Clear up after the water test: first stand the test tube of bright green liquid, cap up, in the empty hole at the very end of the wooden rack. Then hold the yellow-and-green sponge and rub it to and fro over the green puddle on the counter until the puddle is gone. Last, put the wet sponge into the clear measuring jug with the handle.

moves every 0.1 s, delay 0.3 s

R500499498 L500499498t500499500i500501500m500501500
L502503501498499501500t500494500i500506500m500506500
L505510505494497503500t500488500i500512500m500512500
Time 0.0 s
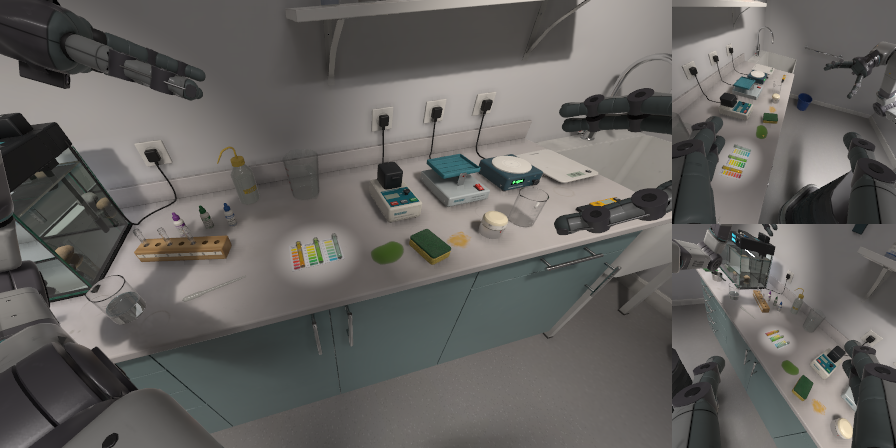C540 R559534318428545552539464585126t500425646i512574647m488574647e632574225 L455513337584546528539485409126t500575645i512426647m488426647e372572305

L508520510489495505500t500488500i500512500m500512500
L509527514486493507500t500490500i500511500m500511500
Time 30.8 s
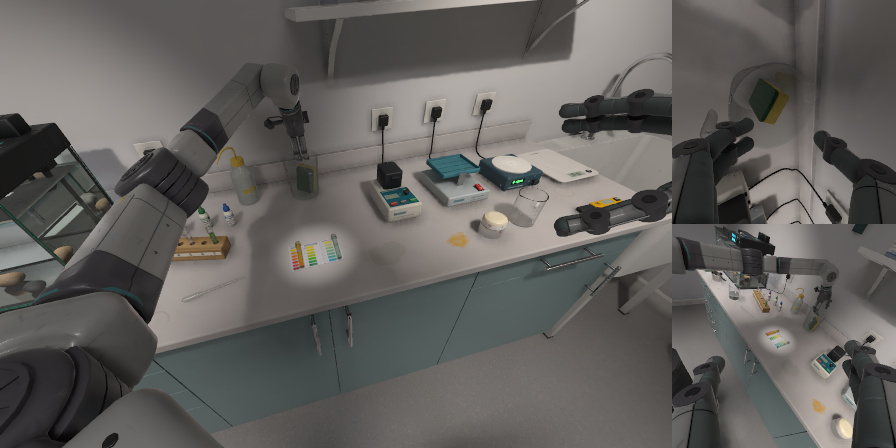C540 R559534317428545552539464585126t500425646i512574647m488574647e631574224 L464585456504588547490454588065t500541645i512459647m488459646e423552345

L496494454502500500500
L497495464501500499500
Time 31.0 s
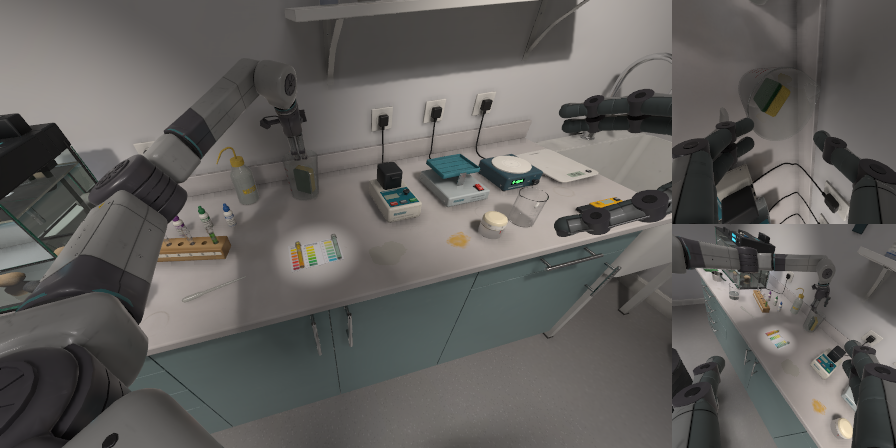C540 R559534317428545552539464585126t500425646i512574647m488574647e631574224 L464582450504587549490452587065t500541645i512459647m488459646e414553342

L499496478
L500498490500500500500
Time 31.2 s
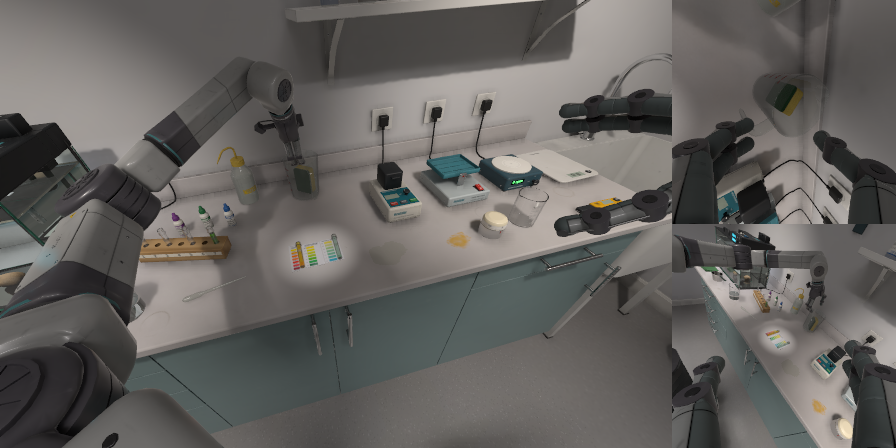C540 R559534317428545552539464585126t500425646i512574647m488574647e632574224 L463580438504585552490449585065t500541645i512459647m488459646e404555338

hold
hold
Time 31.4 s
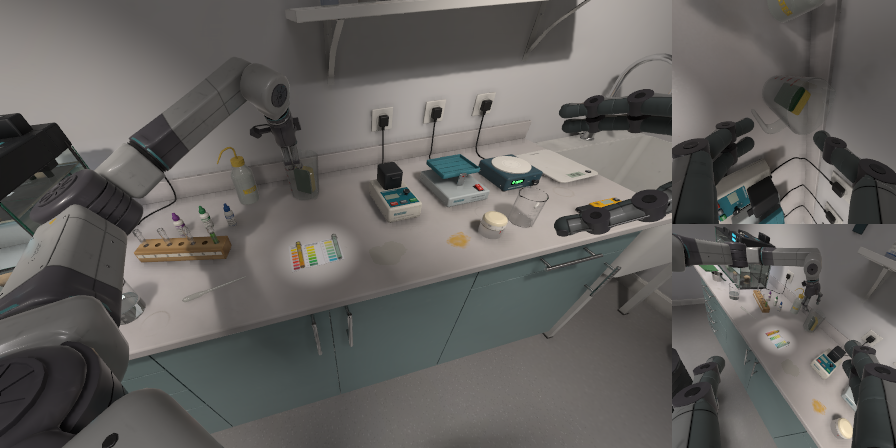C540 R559534317428545552539464585126t500425646i512574647m488574647e632574224 L462580432505585553489448585065t500541645i512459647m488459646e398555335

hold
hold
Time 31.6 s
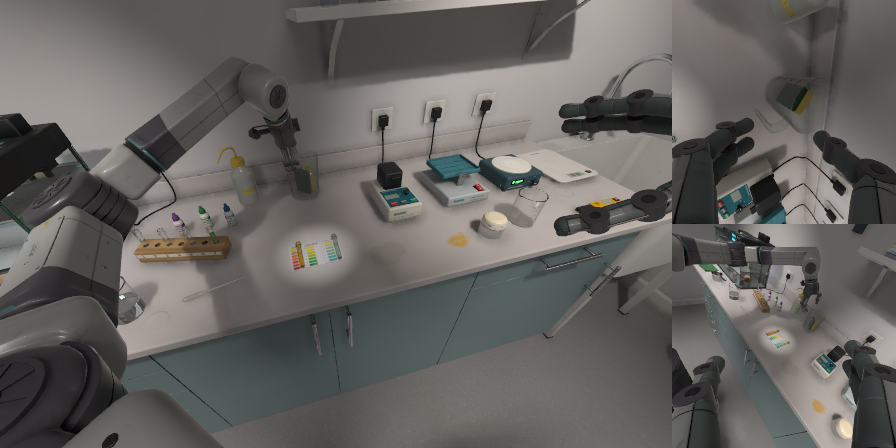C540 R559534318428545552539464585126t500425646i512574647m488574647e632574224 L462580430504585553490448585065t500541645i512459647m488459646e396555334

L501497498
L501497498
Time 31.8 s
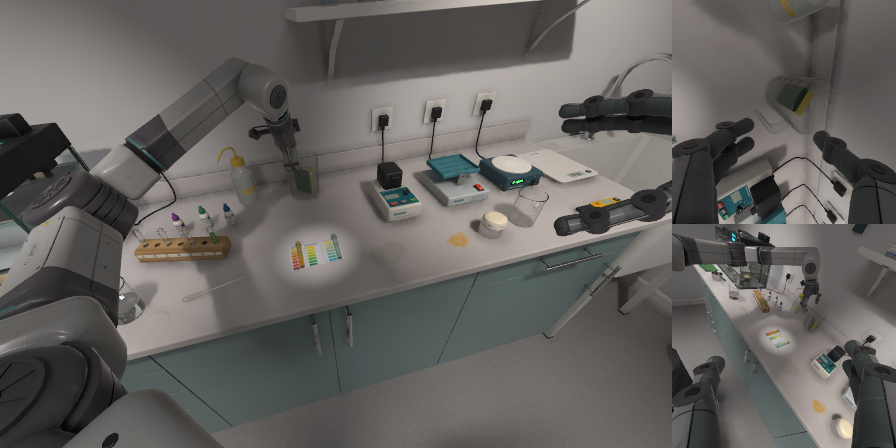C540 R559534318428545552539464585126t500425646i512574647m488574647e632574224 L462580430504585553490448585065t500541645i512459647m488459646e396555334

L501497498
hold
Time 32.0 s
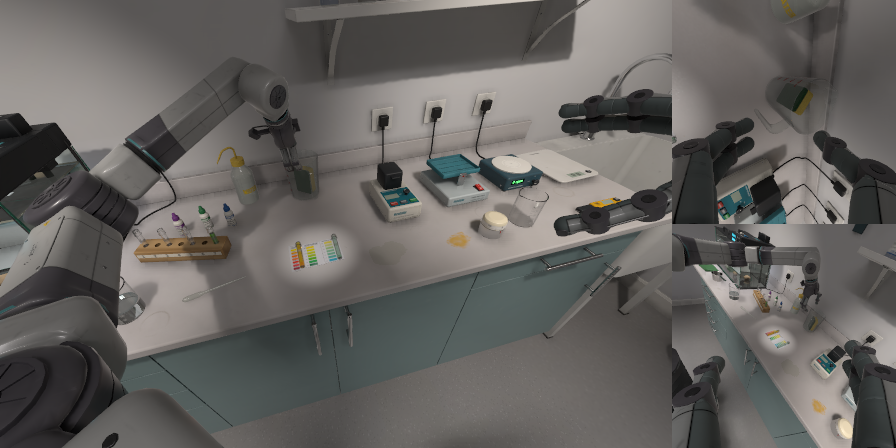C540 R559534317428545552539464585126t500425646i512574647m488574647e632574224 L462580430504585553490448585065t500541645i512459647m488459646e396555334

hold
hold
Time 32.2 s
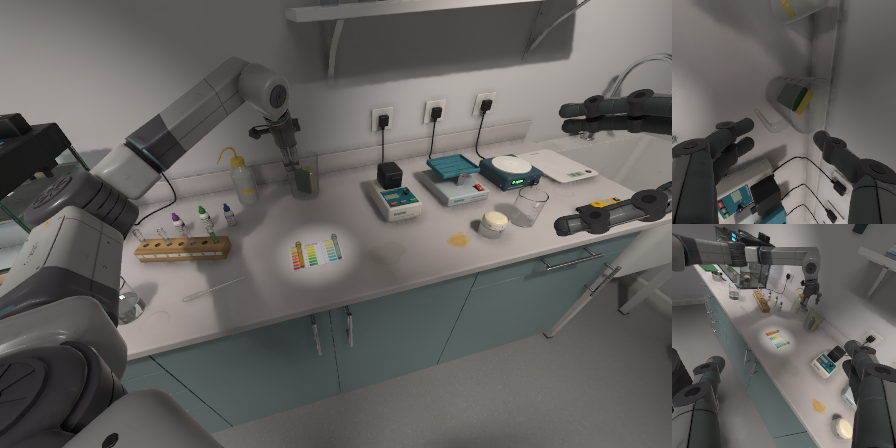C540 R559534317428545552539464585126t500425646i512574647m488574647e632574224 L462580430504585553490448585065t500541645i512459647m488459646e396555334

hold
hold
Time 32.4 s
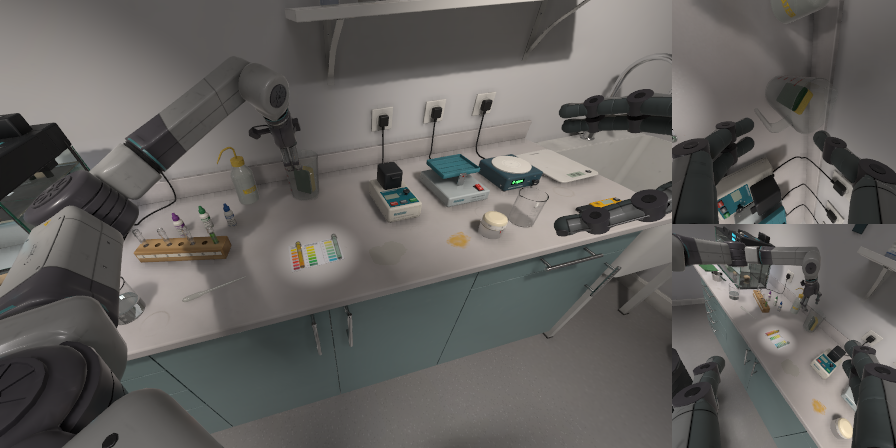C540 R559534317428545552539464585126t500425646i512574647m488574647e632574224 L462580430504585553490448585065t500541645i512459647m488459646e396555334

hold
hold
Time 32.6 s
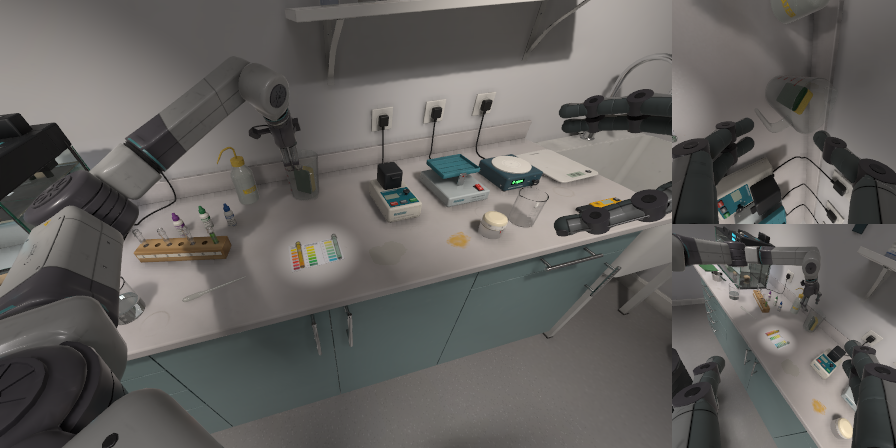C540 R559534317428545552539464585126t500425646i512574647m488574647e632574224 L462580430504585553490448585065t500541645i512459647m488459646e396555334

hold
hold
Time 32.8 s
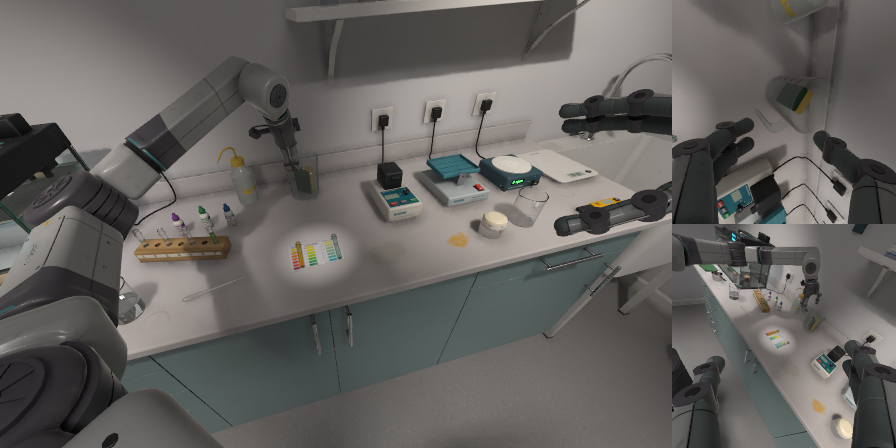C540 R559534317428545552539464585126t500425646i512574647m488574647e632574224 L462580430504585553490448585065t500541645i512459647m488459646e396555334

hold
hold
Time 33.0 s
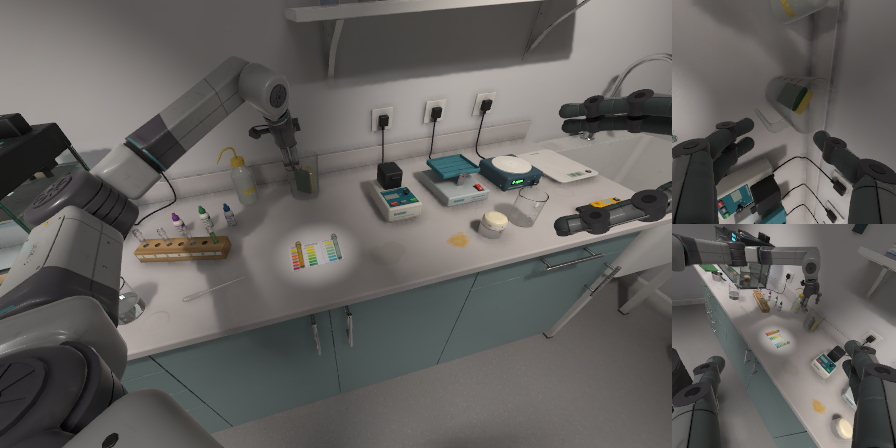C540 R559534317428545552539464585126t500425646i512574647m488574647e632574224 L462580430504585553490448585065t500541645i512459647m488459646e396555334

hold
hold
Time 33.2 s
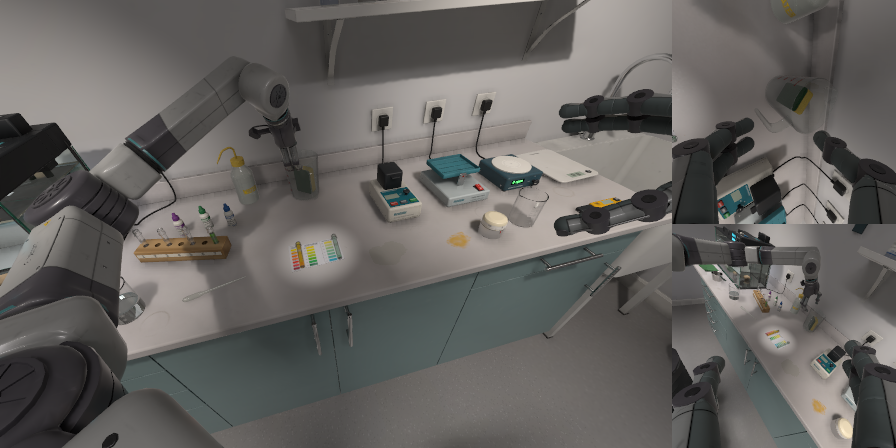C540 R559534317428545552539464585126t500425646i512574647m488574647e632574224 L462580430504585553490448585065t500541645i512459647m488459646e396555334

hold
hold
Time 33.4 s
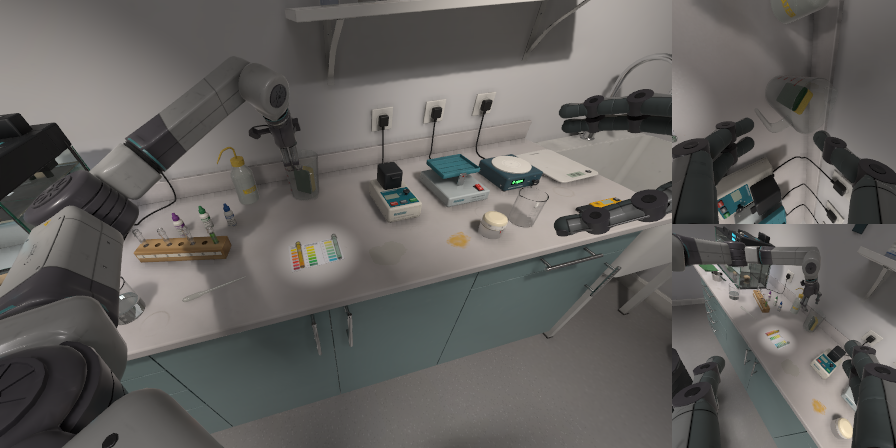C540 R559534317428545552539464585126t500425646i512574647m488574647e632574224 L462580430504585553490448585065t500541645i512459647m488459646e396555334

hold
hold
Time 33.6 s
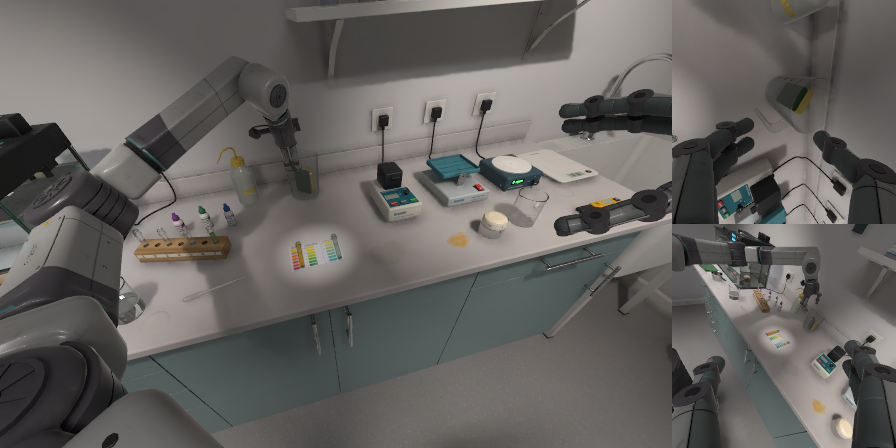C540 R559534317428545552539464585126t500425646i512574647m488574647e632574224 L462580430504585553490448585065t500541645i512459647m488459646e396555334

done
